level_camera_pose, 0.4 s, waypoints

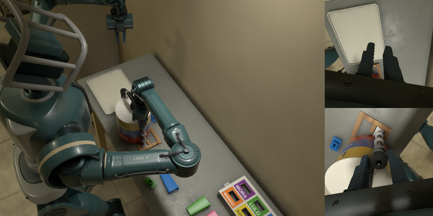R -31 1030 707, 0 100 1, -31 1 -95, 30. L -146 967 1113, 0 100 0, 99 0 14, 16. Base. Camera 1214, 3 80 60, 100 -4 0
R492757427500600501469501405030 L464742528500600500599500514016 B500500500

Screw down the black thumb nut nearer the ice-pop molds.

R492757427501600500406501466020 L463742528
